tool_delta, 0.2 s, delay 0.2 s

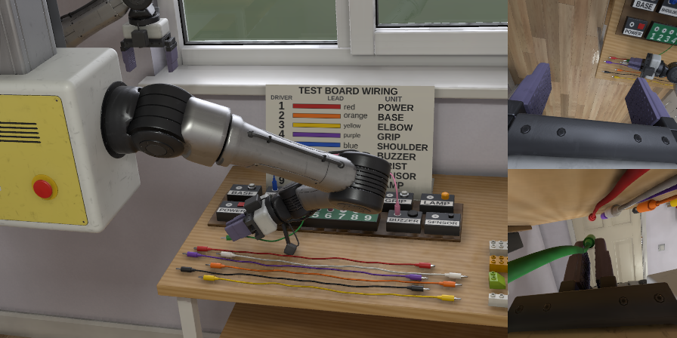R -132 921 1530, -89 44 6, -7 0 -100, 11. L -291 575 1723, 0 100 0, 96 0 -27, 94. Base. Camera 974, -4 45 89, 100 9 0

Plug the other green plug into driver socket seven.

R436479404482524488490 L500500500 B500500500
